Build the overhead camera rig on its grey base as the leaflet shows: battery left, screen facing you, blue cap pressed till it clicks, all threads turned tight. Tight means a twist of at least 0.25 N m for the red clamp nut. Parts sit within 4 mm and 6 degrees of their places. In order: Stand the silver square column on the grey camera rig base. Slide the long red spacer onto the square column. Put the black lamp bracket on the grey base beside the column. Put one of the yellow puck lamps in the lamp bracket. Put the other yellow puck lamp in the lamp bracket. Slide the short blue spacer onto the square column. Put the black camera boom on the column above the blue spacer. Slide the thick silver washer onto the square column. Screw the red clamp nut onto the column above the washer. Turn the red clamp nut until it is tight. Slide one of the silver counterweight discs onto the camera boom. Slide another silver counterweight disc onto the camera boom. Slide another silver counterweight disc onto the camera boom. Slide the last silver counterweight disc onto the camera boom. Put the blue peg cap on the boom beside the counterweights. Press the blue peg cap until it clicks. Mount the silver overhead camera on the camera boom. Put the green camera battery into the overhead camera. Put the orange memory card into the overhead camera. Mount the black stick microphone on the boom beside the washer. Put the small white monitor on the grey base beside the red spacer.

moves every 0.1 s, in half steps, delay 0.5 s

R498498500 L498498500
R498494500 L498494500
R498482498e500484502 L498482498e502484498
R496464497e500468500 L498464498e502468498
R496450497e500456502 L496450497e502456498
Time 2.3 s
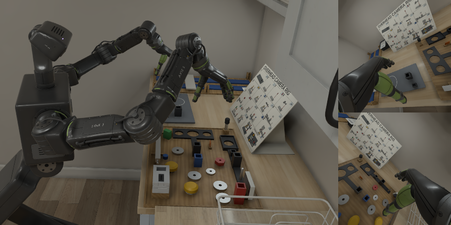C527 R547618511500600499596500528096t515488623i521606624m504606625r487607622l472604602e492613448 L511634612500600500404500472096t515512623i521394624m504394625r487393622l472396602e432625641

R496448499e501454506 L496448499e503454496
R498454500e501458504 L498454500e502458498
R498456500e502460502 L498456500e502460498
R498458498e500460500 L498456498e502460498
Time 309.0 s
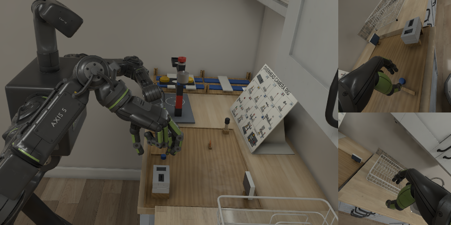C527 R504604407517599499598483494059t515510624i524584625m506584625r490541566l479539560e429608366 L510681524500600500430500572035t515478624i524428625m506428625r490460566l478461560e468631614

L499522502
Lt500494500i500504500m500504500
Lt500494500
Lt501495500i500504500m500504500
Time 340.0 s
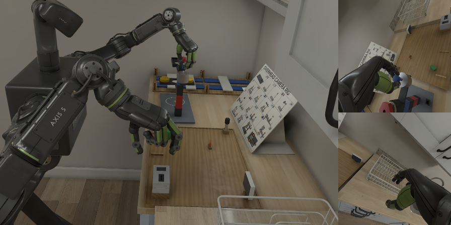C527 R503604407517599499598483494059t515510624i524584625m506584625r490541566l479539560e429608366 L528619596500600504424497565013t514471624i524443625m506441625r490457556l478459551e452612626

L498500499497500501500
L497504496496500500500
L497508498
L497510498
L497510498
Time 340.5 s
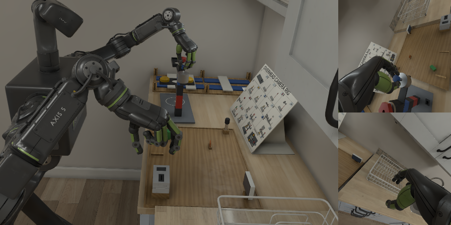C527 R503604407517599499598483494059t515510624i524584625m506584625r490541566l479539560e429608366 L527619595500600504424497565013t514471624i524443625m506441625r490457556l478459551e451612626

L497510501
L497510501
L497508501
L497508501
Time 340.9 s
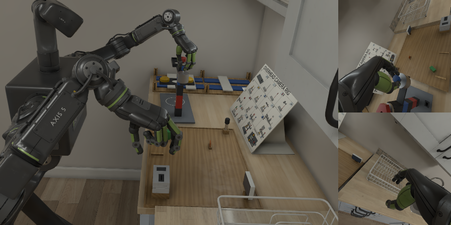C527 R503604407517599499598483494059t515510624i524584625m506584625r490541566l479539560e429608366 L527621595500600502424499565013t514471624i524443625m506441625r490457556l478459551e451613627

L498506499
L498504499
L498498499
hold
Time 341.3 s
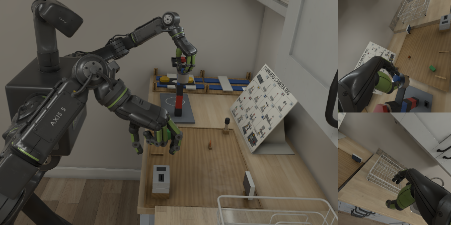C527 R503604407517599499598483494059t515510624i524584625m506584625r490541566l479539560e429608366 L527624595500600502424499565013t514471624i524443625m506441625r490457556l478459551e449614627

hold
hold
hold
hold
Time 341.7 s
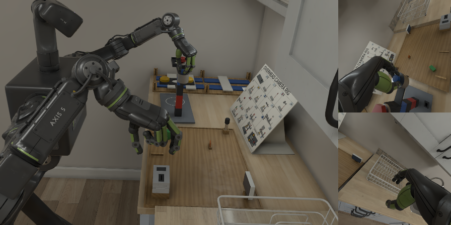C527 R503604407517599499598483494059t515510624i524584625m506584625r490541566l479539560e429608366 L527624595500600502424499565013t513471624i524444625m506442625r490457556l478459551e449614627

Lt501489497i499505498m500506497
Lt500498500i500501500m500501500
Lt500502500i500498500m500498500
Lt500503500i500496500m500496500
Lt501507500i501489500m500491500r500501501l500501501
Lt501507499i500488500m500489500r500501502l501502503
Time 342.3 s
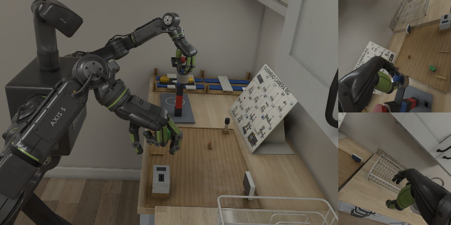C527 R503604407517599499598483494059t515510624i524584625m506584625r490541566l479539560e429608366 L527624595500600502424499565013t513471624i524444625m506442625r490457556l478459551e449614627

Lt501504499m500493500r500502506l501502505
Lt501499500r500501504
L497492501
L497482501r500502503l500499503
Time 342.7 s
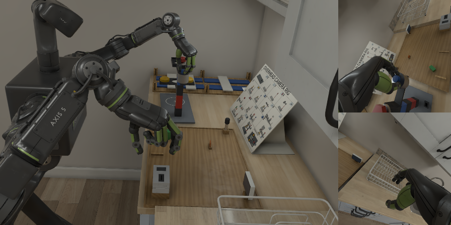C527 R503604407517599499598483494059t515510624i524584625m506584625r490541566l479539560e429608366 L527624595500600502424499565018t513474625i524442625m506439625r490457556l478459551e449614627

L502474497r500502503
L510476490r500501503l500500502
L518482485t500499500l500500501
L521492482r500499501l500500501
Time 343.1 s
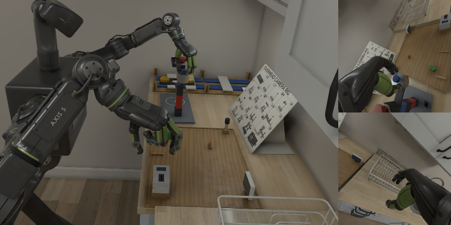C527 R503604407517599499598483494059t515510624i524584625m506584625r490541566l479539560e429608366 L527624595500600502424499565034t514479624i524430625m506430625r490459561l479461555e449614627

L519500483r500499501l501500501
L509500489r500499501
L499498497
hold
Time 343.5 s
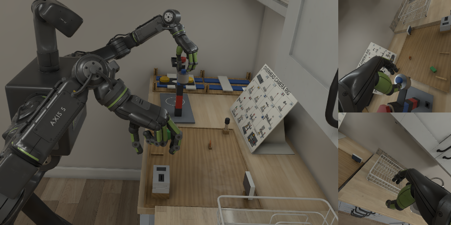C527 R503603407517599499598483494059t515510624i524584625m506584625r490541566l479539560e429608366 L528620594500600502424499565033t515477625i524430625m506430625r490461564l478460558e452613626

hold
hold
hold
L497502501
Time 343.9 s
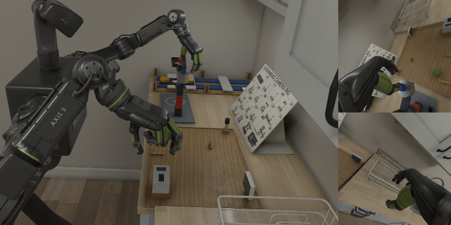C527 R504604407516599499598484494059t515510624i524584625m506584625r490541566l479539560e429608366 L532620591500600502424498565032t515477625i524430625m506430625r490460565l479460559e457612624

L497508501
L497510501
L498510499
L498514499
L499518497t500501500
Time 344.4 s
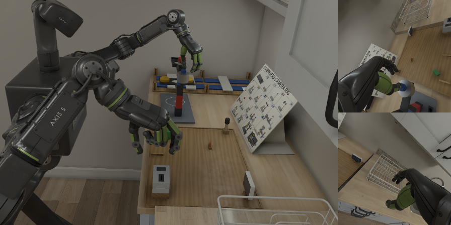C527 R503604407517599499598483494059t515510624i524584625m506584625r490541566l479539560e429608366 L532620591500600502424499565032t515477625i524430625m506430625r490460566l479460559e456613624

L501520498
L501524498t502501500
L502528501
L501532503t503501501
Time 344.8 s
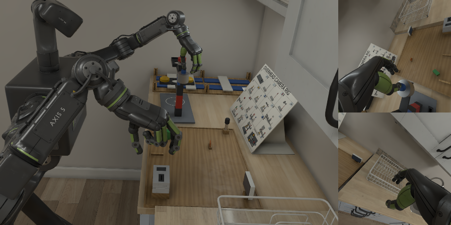C527 R503604407517599499598483494059t515510624i524584625m506584625r490541566l479539560e429608366 L532621590500600502424499565031t515476624i524430625m506430625r490460566l479460559e456613624

L503500504500500500500t504501501
Lt505501502
L503504502497500498500
Lt500500501
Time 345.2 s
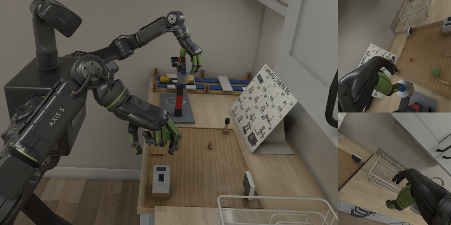C527 R503603406517599499598483494059t515510624i524584625m506584625r490541566l479539560e429608366 L532621590501600503424499565032t513477623i524430625m506430625r490460566l479460559e456613624

hold
Lt499500500
L499504502t499502499i500498500m500498500
L499486502t499516499i500486500m500486500
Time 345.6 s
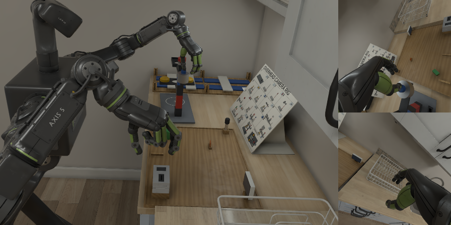C527 R503604407517599499598483494059t515510624i524584625m506584625r490541566l479539560e429608366 L532621590500600503424498565033t516477624i524430625m506430625r490460566l479460559e457613623

L497458501t499525499i500481500m500481500
L491454472498498499500t500519499
L484476431500494500500t500507500
L478502405500490500500t500499500
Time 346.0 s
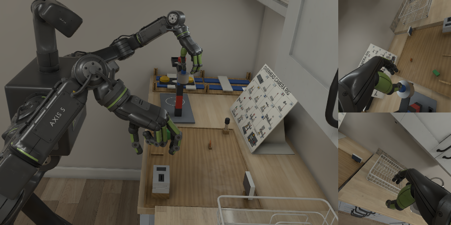C527 R503604407517599499598483494059t515510624i524584625m506584625r490541566l479539560e429608366 L532621590500600502424499565032t516477625i524430625m506430625r490460566l479460559e457613624

L475518397500488500500m500499500
L476530399500484500500e515502490
L477534402498482499500
L475534401498482499500
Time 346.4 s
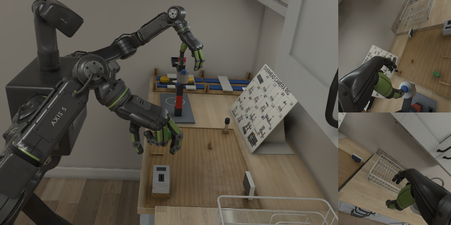C527 R504604407516599499598483494059t515510624i524584625m506584625r490541566l479539560e429608366 L531615586500600502424499564073t515499624i524411625m506411625r490460566l479460559e459611622

L475538401497480501500
L477538402497478501500
L477540402498478499500
L477540402498478499500
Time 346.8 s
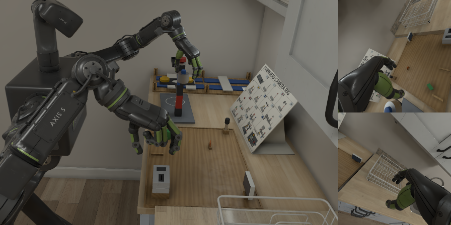C527 R503604407517599499598483494059t515510624i524584625m506584625r490541566l479539560e429608366 L528619566500600503418498557072t515497624i524410625m506410625r490460566l479460559e462612620

L479540403498478499500
L478542405498478499500
L477544407500478500500e558500418
L477544407500478500500e555502410
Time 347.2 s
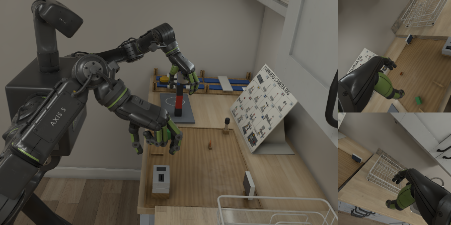C527 R503604407517599499598483494059t515510624i524584625m506584625r490541566l479539560e429608366 L523627545499600501410499545072t515497624i524410625m506410625r490460566l479460559e469613615

L477544407498478499500e551506405
L477548407498480499500
L478548409498482499500e534510400
L478552409498482499500e527490398
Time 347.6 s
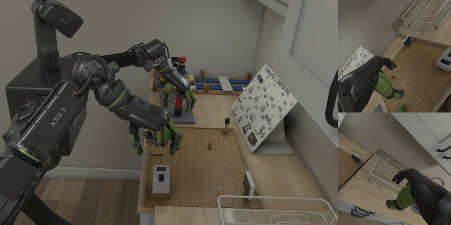C527 R503604407517599499598483494059t515510624i524584625m506584625r490541566l479539560e429608366 L519636523500600501404500529072t515497624i524410625m506410625r490460566l479460559e482614601

L478554412498482499500e518474402
L479554419498486499500e511494403
L483554428500490500500e504516415
L486554451500494500500
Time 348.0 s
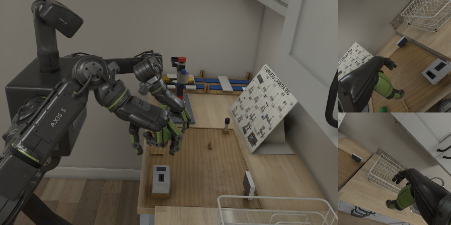C527 R503604406516599499598483494059t515510624i524584625m506584625r490541566l479539560e429609366 L514647502500600501401500513072t515497624i524410625m506410625r490460566l479460559e493615580

L491548475498496499500
L495530493
L497510501
hold
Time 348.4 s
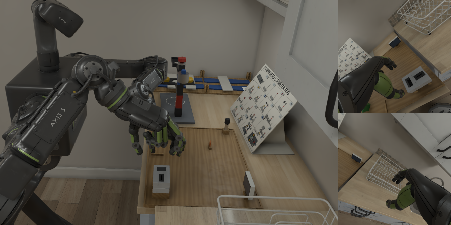C527 R503604406517599499598483494059t515510624i524584625m506584625r490541566l479539560e429608366 L510660480500600500400500500072t515497624i524410625m506410625r490460566l479460559e497615554

hold
hold
hold
hold
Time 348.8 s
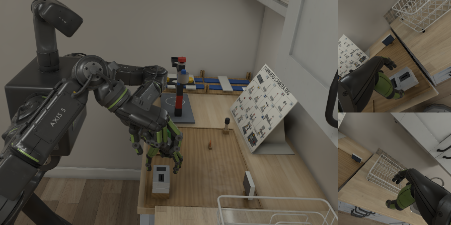C527 R503604407516599499598483494059t515510624i524584625m506584625r490541566l479539560e429608366 L509669475500600500400500497072t515497624i524410625m506410625r490460566l479460559e497619550

L500496504
hold
L498498503
hold
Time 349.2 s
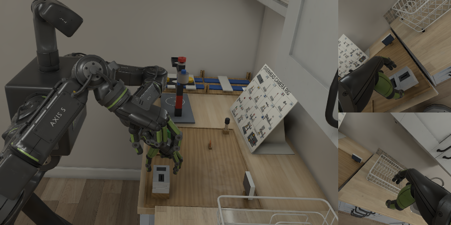C527 R503604406517599499598483494059t515510624i524584625m506584625r490541566l479539560e429608366 L509669475500600500400500498072t515497624i524410625m506410625r490460566l479460559e497619550

hold
L496510503
L496524503
L497532501
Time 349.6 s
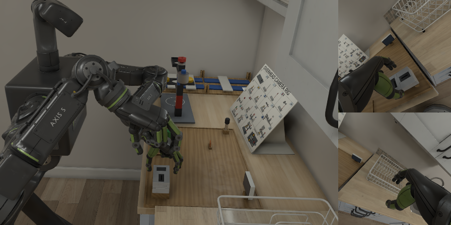C527 R503604406517599499598483494059t515510624i524584625m506584625r490541566l479539560e429608366 L509669475500600500400500498072t515497624i524410625m506410625r490460566l479460559e497619550

L497532501
L497526501500502500500
L499518502
L498510503
hold
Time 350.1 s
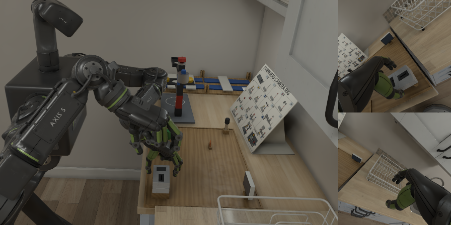C527 R503604406517599499598483494059t515510624i524584625m506584625r490541566l479539560e429608366 L509673475500600500400500498072t515497624i524410625m506410625r490460566l479460559e496621551

hold
Lt500492500i500507500m500506500
Lt500486500i500514500m500512500
Lt500487500i500514500m500512500
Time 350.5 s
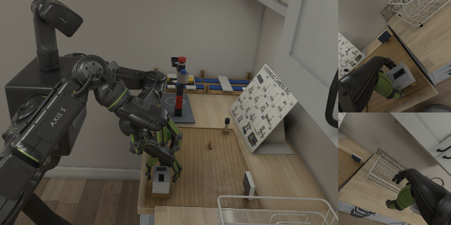C527 R503604406517599499598483494059t515510624i524584625m506584625r490541566l479539560e429608366 L509679475500600500400500498072t515497624i524410625m506410625r490460566l479460559e496624550

Lt500499500i500505500m500511500
Li499500500m499500500
Lt501488499i499505500m500503499r500500499l500500499
Lt501475497i499510499m500507498r500500497l500500497
Lt502469494i499514498m500512497
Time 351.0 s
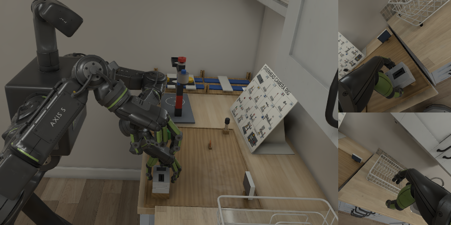C527 R503604406517599499598483494059t515510624i524584625m506584625r490541566l479539560e429608366 L509679475500600500400500498058t515490624i524418625m506416625r490460566l479460559e496625551

L499496502r500500497l501500497
L499482502t502470493i498517497m499515496r500500497
L499464502t502470494l500500498
L499448502r500500497l500500498e504466497
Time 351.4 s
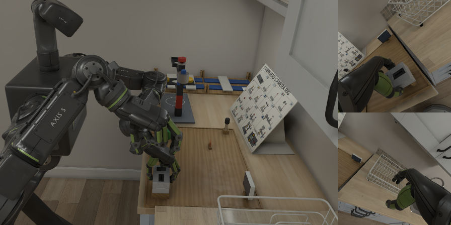C527 R503604406517599499598483494059t515510624i524584625m506584625r490541566l479539560e429608366 L509679475500600500400500498053t515489624i524421625m506421625r490460565l479460559e496625551

L496438503
L496442503i499516497m500514496r500499497l500499498
L499454502
L499474502
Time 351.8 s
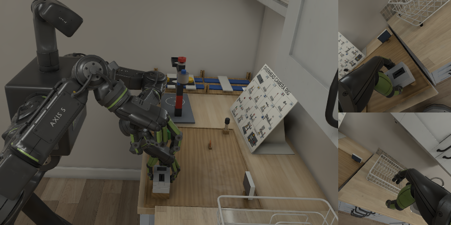C527 R503604406517599499598483494059t515510624i524584625m506584625r490541566l479539560e429608366 L509678475500600500400500498050t515486624i524421625m506421625r490460561l479460556e496624551

Lr499499499l500499498
hold
hold
Re498502499 L495468509r500498499e500474504
